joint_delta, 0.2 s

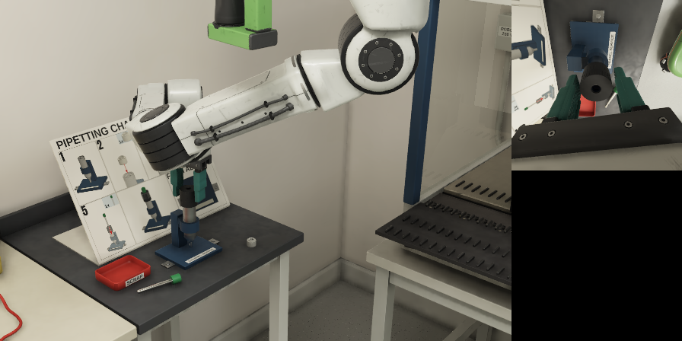R joints -46 64 89 81 -64 -87 -145, 840 3 159, 0 0 -100, -94 -34 0, 49. Torso joints 578. Base. Camera -357 832 840, 70 -60 -40, -65 -76 0

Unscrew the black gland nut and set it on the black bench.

R502527533498469528796500 B500500500
